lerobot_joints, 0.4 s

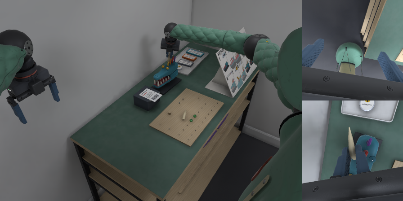R joints 69 59 -72 56 68 -69 -116, 907 -819 184, 22 -24 -95, -90 -43 -10, 13. L joints 101 37 -88 100 100 -97 63, 784 114 498, 0 0 -100, 0 -100 0, 110. Torso joints 768. Base. Camera 153 374 1007, 46 -61 -65, -81 -58 -4
{"right_j1.pos": 68.7, "right_j2.pos": 59.3, "right_j3.pos": -72.4, "right_j4.pos": 55.7, "right_j5.pos": 68.2, "right_j6.pos": -69.3, "right_j7.pos": -116.1, "right_grip.pos": 12, "left_j1.pos": 100.9, "left_j2.pos": 37.5, "left_j3.pos": -87.7, "left_j4.pos": 99.7, "left_j5.pos": 99.7, "left_j6.pos": -97.1, "left_j7.pos": 63.0, "left_grip.pos": 100, "t1.pos": 767.5, "forward.pos": 0.0, "left.pos": 0.0, "turn_left.pos": 0.0}

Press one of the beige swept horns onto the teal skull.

{"right_j1.pos": 68.8, "right_j2.pos": 59.6, "right_j3.pos": -72.3, "right_j4.pos": 56.3, "right_j5.pos": 68.1, "right_j6.pos": -69.4, "right_j7.pos": -115.9, "right_grip.pos": 0, "left_j1.pos": 100.9, "left_j2.pos": 37.7, "left_j3.pos": -87.6, "left_j4.pos": 100.0, "left_j5.pos": 99.7, "left_j6.pos": -97.1, "left_j7.pos": 63.1, "left_grip.pos": 100, "t1.pos": 768.0, "forward.pos": 0.0, "left.pos": 0.0, "turn_left.pos": 0.0}
